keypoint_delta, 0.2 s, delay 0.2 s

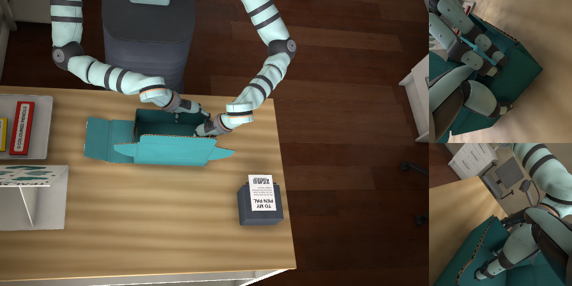R 156 1149 612, 25 96 -13, 97 -25 3, 81, tips 13 -10 103, 18 89 104, 4 89 106. L 204 1196 562, 14 98 -15, 99 -14 3, 10, tips 13 -27 104, 21 -50 105, 3 -50 102. Base. Camera 1221, 18 89 42, 98 -19 0

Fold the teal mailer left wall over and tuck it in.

R501508499501496500484506500t500500500i501487503m501492502 L501500499521497501479503500t499509501i496487500m500489503 B500500500
